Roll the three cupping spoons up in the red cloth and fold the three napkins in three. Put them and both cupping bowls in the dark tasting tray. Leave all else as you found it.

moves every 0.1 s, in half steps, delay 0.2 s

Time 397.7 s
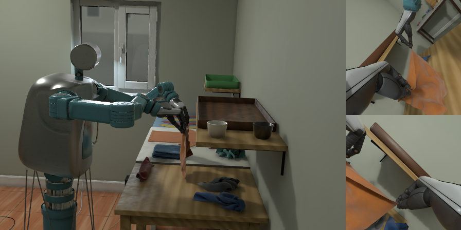C512 R514616710550586497586450495000t514544625i524547625m505548626e455585640 L517620761533594487454528584000t514462625i521452625m505450625e451613837

R482524500e500508498 L482522502501500506500
R478526501501500504500 L478524503499500508500
R478524501499500504500 L478524501499500508500
R478520501499500504500 L480522501501500508500
R478520501501500504500 L480522501501500508500
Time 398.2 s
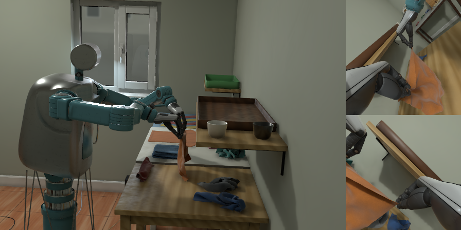C512 R510622710550586497586449495000t514544625i524547625m505548626e454588639 L514627761528595487452526584000t514462625i521452625m505450625e449616839

R480520501501500504500 L480520501501500508500
R480520501501500504500 L480520501501500508500
R478520501501500504500 L478520501501500508500
R478520501501500504500 L478520501499500508500
R478520501499500506500 L478518503499500508500
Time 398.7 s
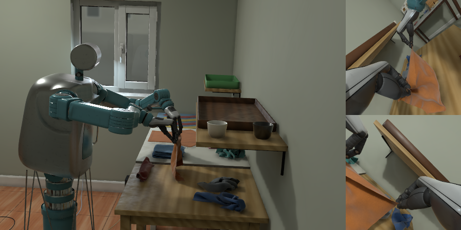C512 R505627710548588497588452495000t514544625i524547625m505548626e454591639 L509632761523597488451522584000t514462625i521452625m505450625e447618840

R478520501 L478518503501500508500
R476520501501500504500 L478520501501500508500
R478520501501500504500e498508502 L478520501501500506500
R478518501501502504500e501504504 L478518501501500506500
R478518503501500504500 L478518501
